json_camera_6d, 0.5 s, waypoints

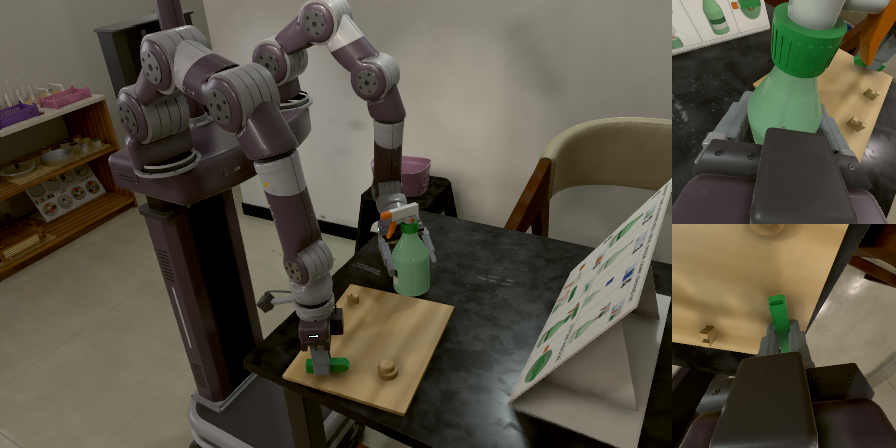R -25 253 989, 9 86 50, -5 50 -86, 17. L 164 89 1175, 18 77 -62, -98 18 -7, 81. Base. Camera 1488, -10 -86 -49
{"right": {"position": [-0.025, 0.253, 0.989], "rotation": [0.995, -0.053, -0.090, -0.051, 0.503, -0.863], "gripper": 0.017}, "left": {"position": [0.164, 0.089, 1.175], "rotation": [-0.057, -0.616, -0.785, -0.981, 0.179, -0.070], "gripper": 0.081}, "base": [0.000, 0.000, 0.000]}

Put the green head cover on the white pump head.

{"right": {"position": [0.025, 0.138, 1.006], "rotation": [0.989, -0.140, 0.057, 0.119, 0.489, -0.864], "gripper": 0.000}, "left": {"position": [0.165, 0.087, 1.175], "rotation": [-0.057, -0.618, -0.784, -0.981, 0.179, -0.070], "gripper": 0.071}, "base": [0.000, 0.000, 0.000]}
